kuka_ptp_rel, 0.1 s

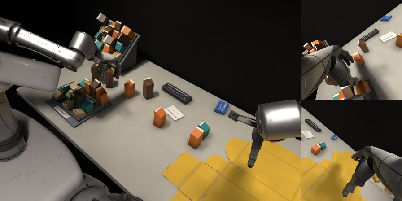R joints 41 95 -19 114 -96 74 -144, 524 -379 264, 0 0 -100, 100 0 0, 104, tips 9 -10 133, 25 112 135, 6 113 135, -11 113 131. L joints 82 82 -90 130 51 -57 78, 610 278 151, 0 0 -100, -100 7 0, 52, tips 13 -17 134, 26 -85 135, 7 -85 135, -11 -44 71. Torso joints 648. Base. Camera -47 -396 830, 63 43 -65, 60 -80 5

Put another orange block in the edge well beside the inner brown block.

L: PTP_REL {A1 0.52, A2 -4.23, A3 0.74, A4 -0.56, A5 -0.30, A6 -3.12, A7 2.85}
